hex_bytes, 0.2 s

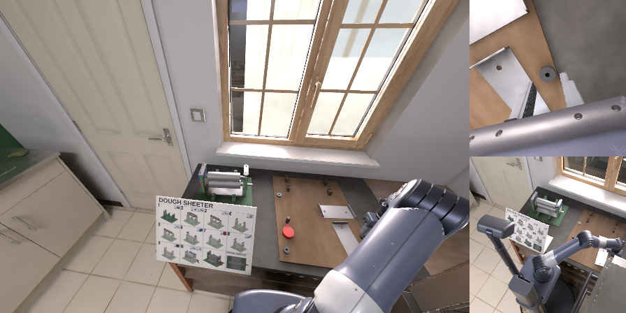R 627 730 359, -1 100 0, 98 1 -17, 40. Base. Camera 798, 0 61 79, 100 0 0

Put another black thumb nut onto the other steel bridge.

80780085E800800800A35800800800
